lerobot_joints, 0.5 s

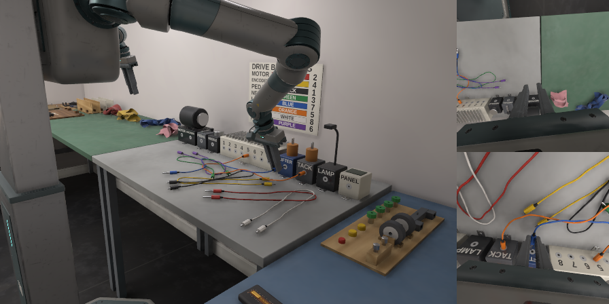R joints 76 37 -117 97 -137 51 -94, 651 -230 54, 40 0 -92, 1 100 0, 13. L joints 103 90 -111 127 -104 73 -136, 455 496 291, 23 1 -97, -8 100 0, 22. Torso joints 875. Base. Camera -279 -995 460, 64 71 -28, 74 -67 0
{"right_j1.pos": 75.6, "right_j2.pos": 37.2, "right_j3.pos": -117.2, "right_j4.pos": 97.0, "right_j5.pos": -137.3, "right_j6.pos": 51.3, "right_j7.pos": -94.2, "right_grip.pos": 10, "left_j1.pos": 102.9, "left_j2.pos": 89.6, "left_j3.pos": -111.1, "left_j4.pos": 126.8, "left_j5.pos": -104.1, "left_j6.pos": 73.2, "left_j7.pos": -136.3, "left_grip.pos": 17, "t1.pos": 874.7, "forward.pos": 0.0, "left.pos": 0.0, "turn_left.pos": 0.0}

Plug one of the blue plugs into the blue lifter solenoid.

{"right_j1.pos": 75.1, "right_j2.pos": 36.9, "right_j3.pos": -117.2, "right_j4.pos": 96.0, "right_j5.pos": -137.5, "right_j6.pos": 50.8, "right_j7.pos": -94.3, "right_grip.pos": 5, "left_j1.pos": 102.9, "left_j2.pos": 89.7, "left_j3.pos": -111.1, "left_j4.pos": 126.8, "left_j5.pos": -104.1, "left_j6.pos": 73.3, "left_j7.pos": -136.3, "left_grip.pos": 17, "t1.pos": 874.7, "forward.pos": 0.0, "left.pos": 0.0, "turn_left.pos": 0.0}
